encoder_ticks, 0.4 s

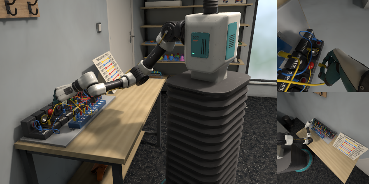R joints 5 40 89 -12 -47 -8, 488 -597 868, 10 -82 -56, 99 13 0, 1, tips 18 35 106, 19 56 108, 6 45 63, -10 43 56, -22 41 51. Torso joints 325. Base. Camera 970 479 1307, -67 -66 -34, -69 72 -3
2108,2498,3056,1917,1510,1957,1,18,35,106,19,56,108,6,45,63,-10,43,56,-22,41,51,325,0,0,2048

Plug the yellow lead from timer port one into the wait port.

2142,2475,2896,1742,1653,2029,0,21,54,95,23,39,97,6,45,63,-11,44,55,-21,41,51,325,0,0,2048
